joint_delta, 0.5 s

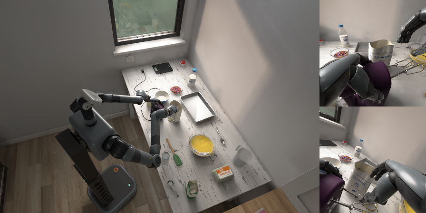R joints 28 34 -33 106 11 -66 61, 661 -131 228, 27 21 -94, 96 -15 24, 47, tips 17 15 123, 26 78 124, 6 79 124, -15 79 121. L joints 40 34 -49 89 50 -40 54, 652 -1 148, -9 -59 -80, -99 15 -1, 81, tips 16 -1 124, 28 -98 125, 6 -99 125, -17 -94 121. Torso joints 829. Base. Camera -169 -716 1552, 47 40 -78, 70 -71 6

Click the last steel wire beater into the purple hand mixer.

R502495497492496504501501t500500500i500500500m500500500r500500500 L502497499494501502497485t505446489i498532500m500518499r500505500 B500500500
